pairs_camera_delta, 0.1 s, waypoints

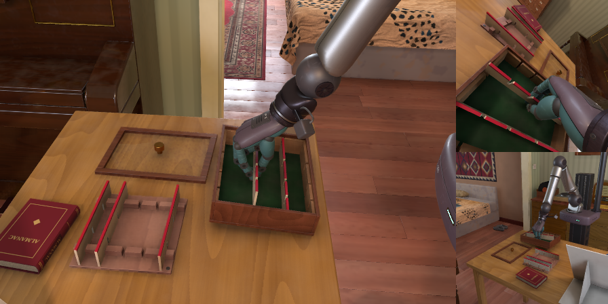R 54 40 878, 7 77 63, -100 0 10, 0, tips 14 43 124, 23 51 125, 6 51 125, -10 43 56, -22 42 51. Camera 589, 1 -81 -59

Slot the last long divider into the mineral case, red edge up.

position x=-1 y=+7 z=+4 rotation rx=-2.1 ry=-3.1 rz=+4.1 thumb thumb_x=+0 thumb_y=+12 thumb_z=-4 index index_x=-2 index_y=-8 index_z=-3 middle middle_x=-1 middle_y=-8 middle_z=-4 ring ring_x=+0 ring_y=+0 ring_z=+0 little little_x=+0 little_y=+0 little_z=+0
